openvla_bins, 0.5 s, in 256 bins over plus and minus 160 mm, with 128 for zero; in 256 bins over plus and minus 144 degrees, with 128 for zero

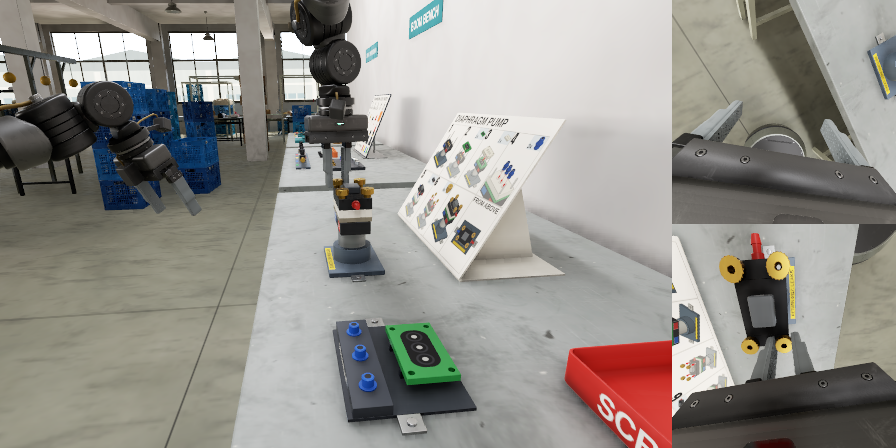R 2 -84 764, 2 96 29, -96 10 -24, 21. L -307 -33 758, 34 78 52, 80 5 -59, 110. Base. Camera 298, -2 -96 -29

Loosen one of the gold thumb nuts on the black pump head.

128 128 128 127 74 111 0 128 128 128 128 128 128 255 128 128 128
